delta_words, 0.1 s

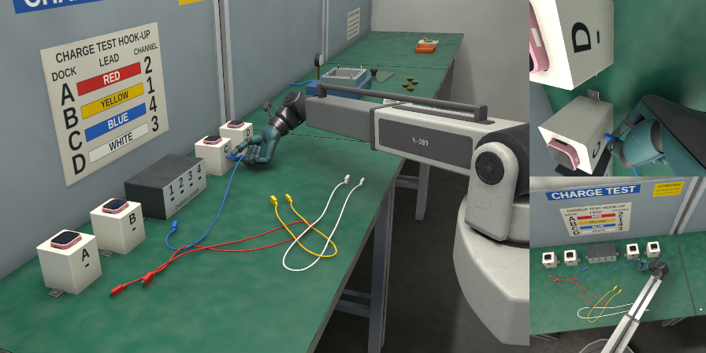R -100 540 1408, -86 1 -51, -2 100 4, 0, tips 16 44 122, 16 61 122, 7 33 71, -8 29 64, -17 31 57. Base. Camera 590, -1 40 92, 100 3 0

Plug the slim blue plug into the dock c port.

R left 7 up 1 tipnear 2 tipleft 1t505526486i505473489m500499499r499500500l501500501 B500500500
